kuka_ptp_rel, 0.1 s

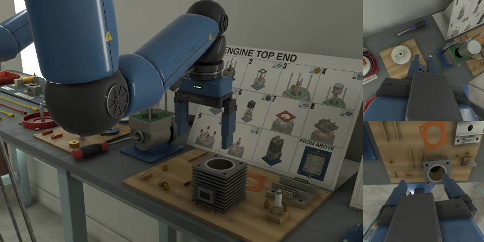R joints -10 -1 109 2 -104 5, 436 -144 133, 6 5 -100, 10 -99 -4, 94. L joints 24 10 96 36 -84 -57, 578 295 189, 54 -40 -74, -60 -80 0, 24. Torso joints 798. Base. Camera -175 -603 415, 72 61 -31, 65 -76 0

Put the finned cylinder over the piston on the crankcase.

R: PTP_REL {A1 1.38, A2 0.45, A3 -0.52, A4 -0.33, A5 -0.94, A6 -0.16}
